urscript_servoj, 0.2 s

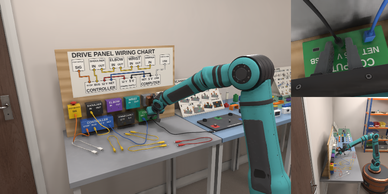R joints -22 8 109 -28 18 34, 815 268 60, 72 13 -68, -18 98 0, 22. Camera -416 562 517, 95 -20 -24, -22 -98 -4
servoj([-0.3823, 0.1382, 1.9025, -0.4874, 0.3148, 0.5997])
rq_move(205)

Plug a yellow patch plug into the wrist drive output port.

servoj([-0.3878, 0.0984, 1.9226, -0.4726, 0.3342, 0.5864])
